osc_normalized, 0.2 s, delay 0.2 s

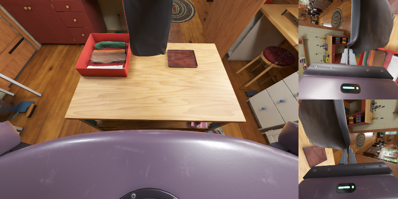R 730 -104 499, 78 11 -62, 62 0 78, 4. L 730 110 499, 77 -17 -61, -62 -1 -79, 3. Base. Head 0 63. Camera 100 0 604, 46 0 -89, 0 -100 0

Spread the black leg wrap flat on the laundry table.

[0.145, -0.002, -0.038, -0.003, -0.029, 0.001, 0.93, 0.147, 0.003, -0.043, 0.001, -0.036, -0.001, 0.93, 0.000, 0.000, 0.000, 0.000, 0.000]
